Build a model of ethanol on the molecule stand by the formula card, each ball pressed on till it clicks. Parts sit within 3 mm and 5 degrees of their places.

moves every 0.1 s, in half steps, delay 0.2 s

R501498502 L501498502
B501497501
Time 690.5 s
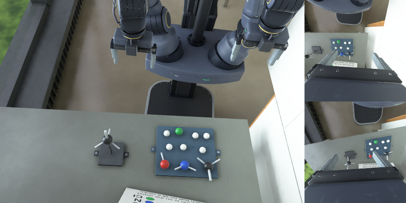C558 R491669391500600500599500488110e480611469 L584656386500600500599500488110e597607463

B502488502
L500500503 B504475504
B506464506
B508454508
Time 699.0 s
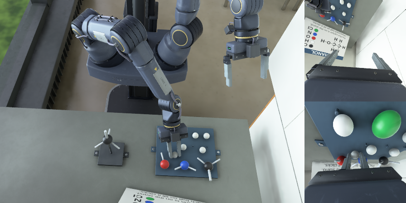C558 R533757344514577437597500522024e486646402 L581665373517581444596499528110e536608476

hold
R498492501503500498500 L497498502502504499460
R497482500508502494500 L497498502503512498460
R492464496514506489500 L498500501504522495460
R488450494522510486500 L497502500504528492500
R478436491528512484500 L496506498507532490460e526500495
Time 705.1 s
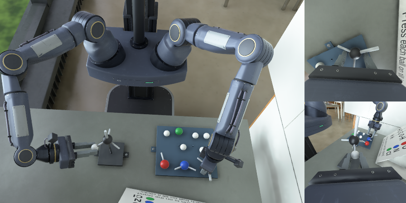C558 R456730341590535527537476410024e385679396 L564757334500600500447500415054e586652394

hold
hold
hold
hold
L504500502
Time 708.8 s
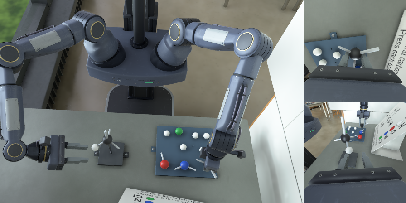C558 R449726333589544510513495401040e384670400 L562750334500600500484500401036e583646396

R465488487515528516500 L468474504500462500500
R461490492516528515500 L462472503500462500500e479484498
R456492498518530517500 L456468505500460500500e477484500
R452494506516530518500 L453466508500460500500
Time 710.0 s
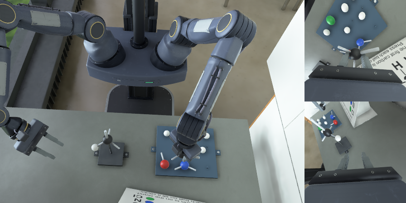C558 R423723336563575481448523418040e386640418 L531730337500600500566500425036e563632397

R490498520511520512500 L427460513500460500500
R496498511508512507500 L427460513500460500500
R499498506504506505500 L427458513500462500500
L426458511500462500500
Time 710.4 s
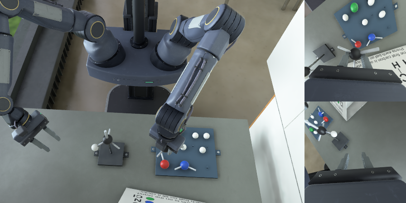C558 R420723341552583478433524430040e390634421 L515722339500600500585500448036e553628398

L428460511500460500500
L431462512500460500500
L431462512500460500500
L436466511500460500500
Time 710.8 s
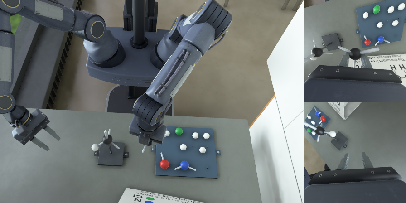C558 R419723341550584479431523431040e390633422 L500713341500600500597500474036e543626399

L440468510498460501500
L446470511498460501500
L450472510500460500500
L453474511500460500500
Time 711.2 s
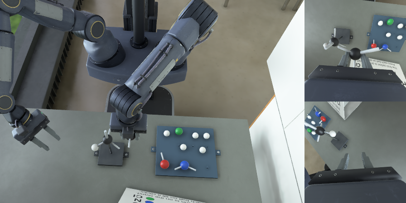C558 R419723341550584479431523431040e390633422 L486706343500600500600500504036e534626400

L459478509500460500500
L466482508498462501500
L470484507498460501500
L473484508501460502500
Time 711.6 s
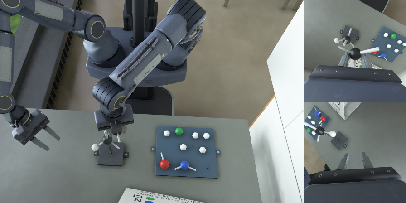C558 R419723341550584479431523431040e390633422 L476701345501600500594499533036e527626402

L480490507500460500500
L486496505500462500500
L488498504498460501500e489504498
L492500503500460500500
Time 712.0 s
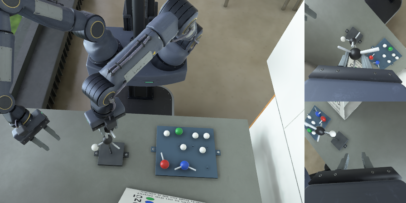C558 R419723341550584479431523431040e390633422 L470699346501600500580500559036e522626403

L498502504500464500500
L501504504500468500500
L501506504498476501500
L502506503500486500500
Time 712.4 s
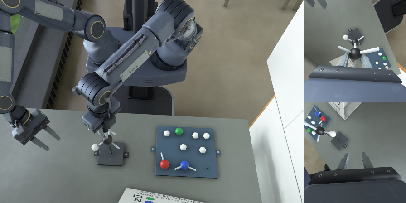C558 R419723341550584479431524431040e390633422 L469700346500600500561500579036e520626403

L502502503500494500500
L501498502
hold
hold
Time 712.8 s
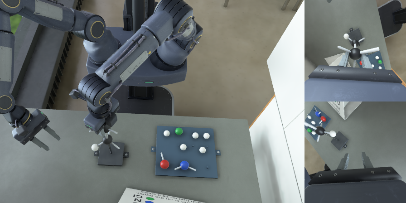C558 R419723341550584479431524431040e390633422 L469701346501600500553500585036e520626404

hold
hold
hold
R504498502 L501498502
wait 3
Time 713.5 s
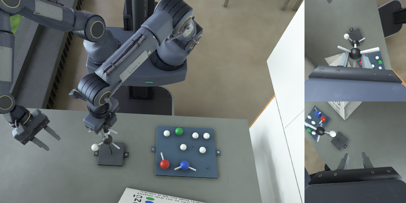C558 R420723341550584479431523431040e390633422 L468701346500600500553500585036e520626403

L500508503498498501500
L498516504
L501520504
L502518503498500501500
L503518500
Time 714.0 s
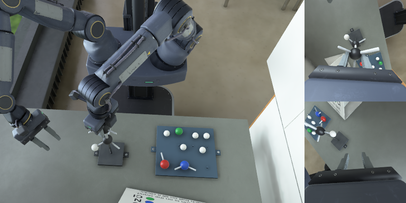C558 R420723341550584479431523431040e390633422 L468704346500600499553500585036e519627403

L501520502
L502520503
L502520503
L502522503
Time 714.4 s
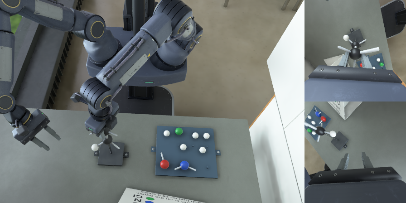C558 R420723342550584479431523431040e390633422 L468706346499600498553502585036e519627403

hold
hold
L501506502
L501494502
L501490502
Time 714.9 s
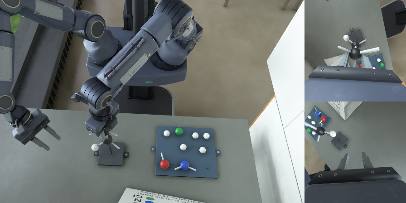C558 R420723341550584479431523431040e390633421 L468707346499600499553502585036e519627403

hold
hold
hold
L501490502500500500518
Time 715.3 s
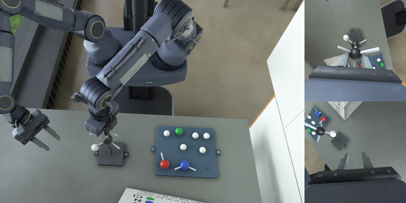C558 R420723341550584479431523431040e390633422 L468707346499600498553502585036e519627403

hold
hold
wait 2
L502498503502500499500
L504502502
